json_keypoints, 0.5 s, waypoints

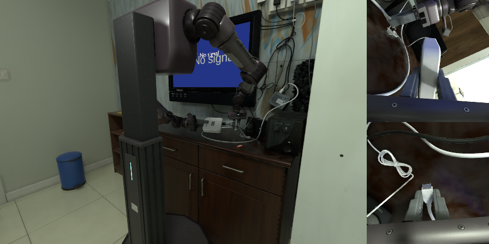R 568 -130 832, 12 12 -99, -69 73 0, 17. L 396 -12 879, 33 -94 1, -50 -17 85, 27. Base. Camera -547 -613 1145, 74 63 -22, 64 -77 -2
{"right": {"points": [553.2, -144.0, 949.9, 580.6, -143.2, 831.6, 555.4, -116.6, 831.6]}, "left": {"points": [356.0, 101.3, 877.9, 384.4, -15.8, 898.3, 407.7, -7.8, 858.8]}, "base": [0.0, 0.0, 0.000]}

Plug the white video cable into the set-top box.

{"right": {"points": [514.4, -154.7, 1024.8, 548.2, -144.5, 909.7, 541.4, -125.3, 911.2]}, "left": {"points": [368.4, 101.0, 878.0, 403.5, -13.7, 887.6, 413.5, -10.3, 870.7]}}
